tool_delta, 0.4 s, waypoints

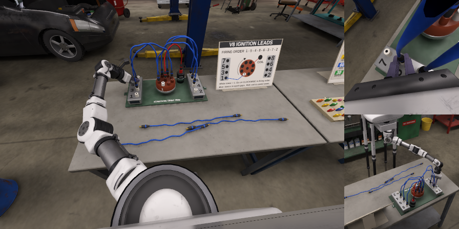R -235 516 697, 49 70 52, 73 0 -69, 15. Base. Head -6 52. Camera 612, 0 79 62, 100 0 0

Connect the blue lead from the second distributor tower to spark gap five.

R501500500500500500515 B500500500
